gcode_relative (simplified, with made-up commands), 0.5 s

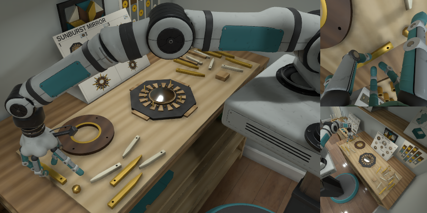R 551 527 55, 0 0 -100, -15 99 0, 27, tips 0 -21 146, 110 -36 132, 12 17 146, -12 17 146, -113 -37 129. Base. Camera -91 704 743, 54 -57 -62, -72 -69 1

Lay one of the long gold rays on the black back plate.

G91 G1 X1.1 Y-1.5 Z-23.5 A-0.1 B0.1 C0.5 S27.2
